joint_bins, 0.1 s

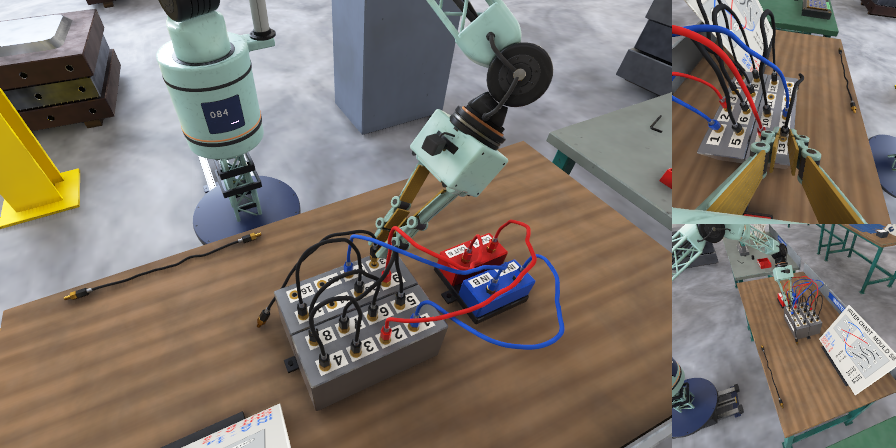R joints -20 58 65 -35 74 126, 962 143 164, 0 -59 -81, -100 0 0, 16. Torso joints 153. Base. Camera 1355 -116 721, -63 26 -73, 41 91 -3

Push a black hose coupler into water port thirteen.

128 129 128 128 128 128 0 128 128 128 128
